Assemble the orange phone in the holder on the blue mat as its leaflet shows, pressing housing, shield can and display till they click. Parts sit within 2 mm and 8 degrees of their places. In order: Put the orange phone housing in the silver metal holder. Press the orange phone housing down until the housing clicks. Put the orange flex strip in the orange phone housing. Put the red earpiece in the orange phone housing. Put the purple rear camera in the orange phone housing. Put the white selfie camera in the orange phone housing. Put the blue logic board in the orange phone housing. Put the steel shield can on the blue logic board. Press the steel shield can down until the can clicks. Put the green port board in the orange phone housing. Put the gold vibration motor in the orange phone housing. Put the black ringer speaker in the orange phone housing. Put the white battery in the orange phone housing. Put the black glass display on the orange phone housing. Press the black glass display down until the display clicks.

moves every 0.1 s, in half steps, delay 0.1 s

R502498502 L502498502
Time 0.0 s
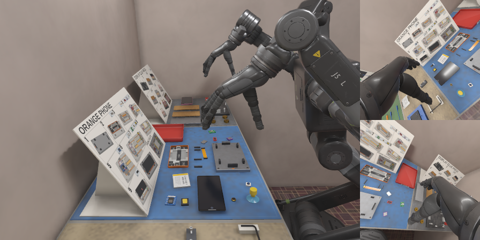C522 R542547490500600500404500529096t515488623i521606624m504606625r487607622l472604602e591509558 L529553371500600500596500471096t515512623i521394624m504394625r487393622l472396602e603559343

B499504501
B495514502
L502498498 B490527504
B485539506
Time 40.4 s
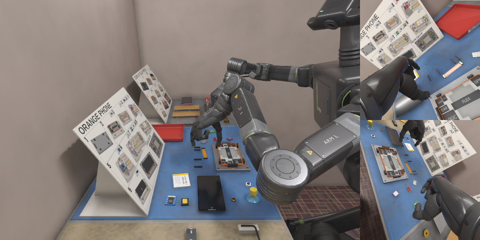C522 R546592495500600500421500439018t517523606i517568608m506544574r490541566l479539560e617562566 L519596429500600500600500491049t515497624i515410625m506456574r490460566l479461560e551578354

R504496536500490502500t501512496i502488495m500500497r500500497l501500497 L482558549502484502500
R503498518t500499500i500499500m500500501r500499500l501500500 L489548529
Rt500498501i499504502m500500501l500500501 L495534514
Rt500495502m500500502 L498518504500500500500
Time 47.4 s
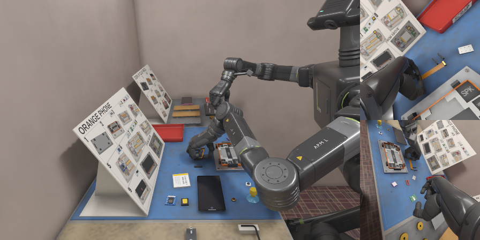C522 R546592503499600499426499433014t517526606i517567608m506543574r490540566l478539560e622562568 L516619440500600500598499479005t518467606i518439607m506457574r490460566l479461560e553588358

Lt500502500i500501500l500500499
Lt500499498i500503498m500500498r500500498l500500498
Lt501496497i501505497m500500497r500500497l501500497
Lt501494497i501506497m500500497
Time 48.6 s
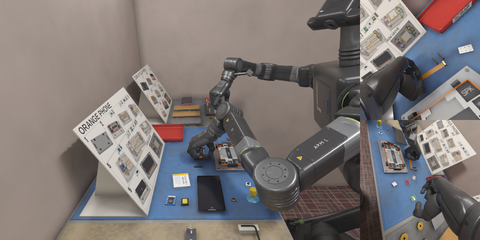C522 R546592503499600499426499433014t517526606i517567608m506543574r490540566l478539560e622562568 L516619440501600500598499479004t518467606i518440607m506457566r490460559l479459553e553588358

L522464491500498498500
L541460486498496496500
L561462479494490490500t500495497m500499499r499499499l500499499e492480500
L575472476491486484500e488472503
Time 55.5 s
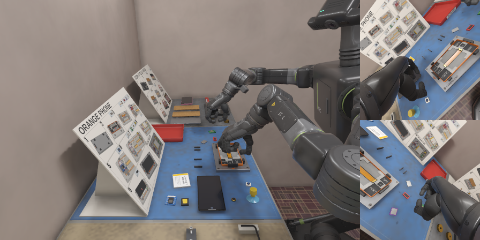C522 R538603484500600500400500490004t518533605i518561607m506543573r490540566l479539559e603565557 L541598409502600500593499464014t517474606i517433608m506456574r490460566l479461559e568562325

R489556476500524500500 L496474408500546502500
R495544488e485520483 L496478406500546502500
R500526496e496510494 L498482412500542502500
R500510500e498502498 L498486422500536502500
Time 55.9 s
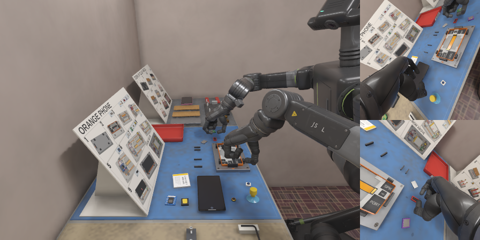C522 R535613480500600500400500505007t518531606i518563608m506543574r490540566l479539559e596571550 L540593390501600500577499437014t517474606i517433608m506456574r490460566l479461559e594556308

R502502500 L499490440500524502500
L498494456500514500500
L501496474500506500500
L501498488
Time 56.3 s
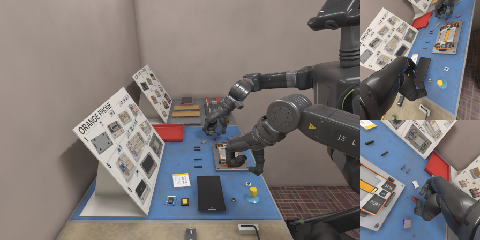C522 R535614480500600500400500505007t518531606i518563608m506543574r490540566l479539559e596572550 L540592378500600500567500426014t517474606i517433608m506456574r490460566l479461559e608553304

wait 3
R502498502
hold
R502498504 L502496504
R502498506
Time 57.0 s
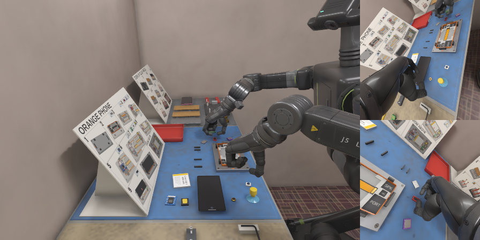C522 R535614480500600500400500505007t518531606i518563608m506543574r490540566l479539559e596572550 L540592378500600500567500426014t517474606i517433608m506456574r490460566l479461559e609553304

R502498504 L502498504
hold
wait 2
R502504502
R502510500
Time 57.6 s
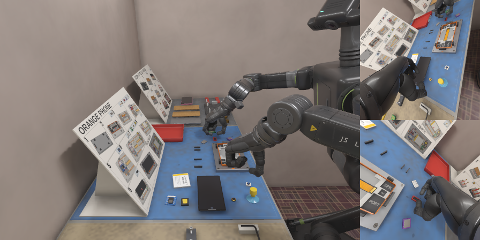C522 R535614480500600500400500505007t518531606i518563608m506543574r490540566l479539559e597572550 L540592378500600500567500426014t517474606i517433608m506456574r490460566l479461559e609553304

R502516502500502500500
R502514500
R502514500
R502512500
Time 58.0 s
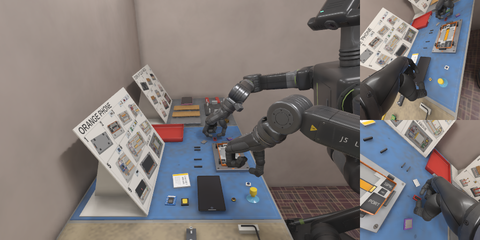C522 R535617480500600500400500506007t518531606i518563608m506543574r490540566l479539559e597573550 L540592378500600500567500426014t517474606i517433608m506456574r490460566l479461559e609553304

R502508502
hold
R502500502
Rt500502500i500497500
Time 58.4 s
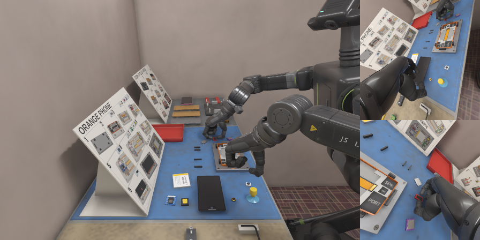C522 R535619480500600500400500505007t518531606i518563608m506543574r490540566l479539559e597574550 L540592378500600500567500426014t517474606i517433608m506456574r490460566l479461559e609553304

Rt499505500i500495500
Rt500505500
Ri501495500
Rt500498500i500498499
Rt501501498i501496497m500500498r500500499l500500499
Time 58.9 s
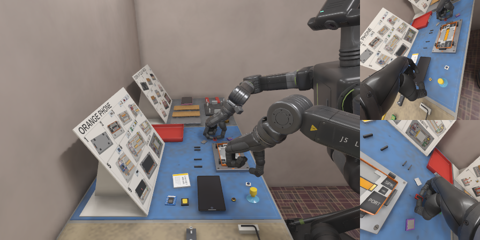C522 R535619480500600500400500505002t517534607i518559609m506543574r490540566l479539559e597574550 L540592378500600500567500426014t517474606i517433608m506456574r490460566l479461559e609553304

Rt501504497i501495496m500500497r500500497l500500497
Rt500503498i500497498m500500497
Rt500505498i501496498m500500497r500500497
Ri501495498m500500497r500500497l501501498
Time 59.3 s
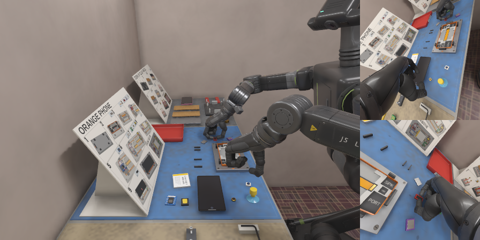C522 R535619480500600500400500505003t518533606i518559607m506543572r490540564l478540557e597574550 L540592378500600500567500426014t517474606i517433608m506456574r490460566l479461559e609553304

Rt500506498i501494498m500500497l501501498
Rt500506497m500500497r500500497l501501498
hold
Rm500500497r500501497l500500498
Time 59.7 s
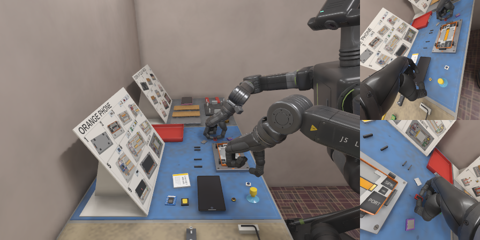C522 R535619480500600500400500505003t518533606i518558608m506543568r490540561l479540555e597574550 L540592378500600500567500426014t517474606i517433608m506456574r490460566l479461559e609553304

R502492500
R502480496i501493496m500500497r500501498l500500498
R505466478500500502500
R508458452m500501498r500501498l500501499
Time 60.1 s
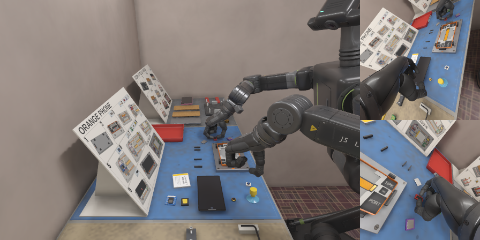C522 R535618480500600500400500506003t518534606i518559608m506543565r490541558l479541553e597574549 L540592378500600500567500426014t517474606i517433608m506456574r490460566l479461559e609553304

R510458421500500504500e447480446
R511464399500500506500
R513476387500500508500
R515486383500500510500
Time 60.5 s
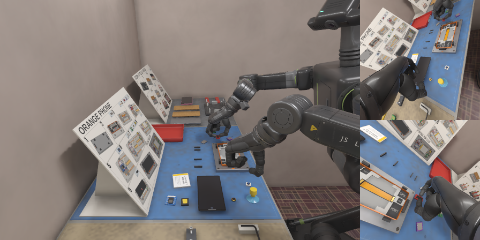C522 R537609463497600500400497505003t518534606i518558608m506544563r490542556l478541551e584571535 L540592378500600500567500426014t517474606i517433608m506456574r490460566l479461559e609552304

R515492385500500510500
R515498385500500510500e453500392
R513504393500500508500e463500398
R512508407500500506500e476504409
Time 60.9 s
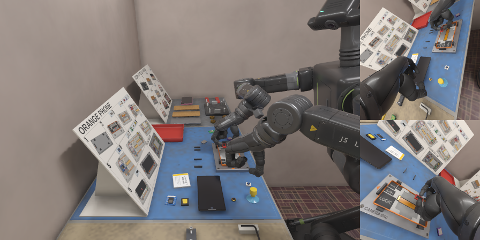C522 R539609442491600500401491506003t518534606i518558608m506544563r490542556l478542551e577572519 L540592378500600500567500426014t517474606i517433608m506456574r490460566l479461559e609553304

R511512431500500504500e487510431
R508514456e492508452
R505512476498500502500
hold
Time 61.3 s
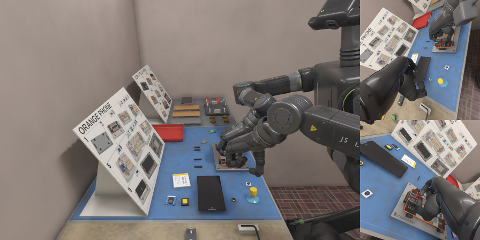C522 R541611427488599501401488506003t518534606i518558608m506544563r490542556l478542551e573573505 L540592378500600500567500426014t517474606i517433608m506456574r490460566l479461559e608553304

hold
hold
R502502502496500498500
R500508502492502496500
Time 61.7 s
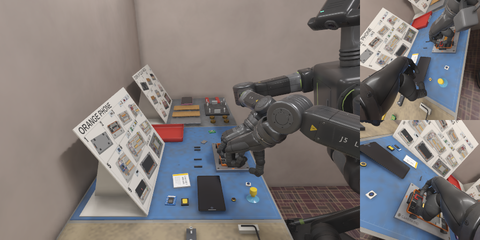C522 R541612426488599500401488506003t518534606i518558608m506544563r490542556l478542551e573573504 L540592378500600500567500426014t517474606i517433608m506456574r490460566l479461559e608553304

R500508502
R502506502
hold
R502500500
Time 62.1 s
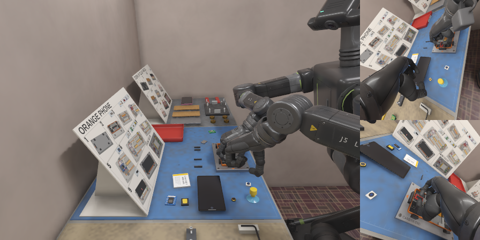C522 R541614426490599497401490507003t518534606i518558608m506544563r490542556l478542551e574575505 L540592378500600500567500426014t517474606i517433608m506456574r490460566l479461559e609553304

hold
R502498498
hold
hold
R502500500
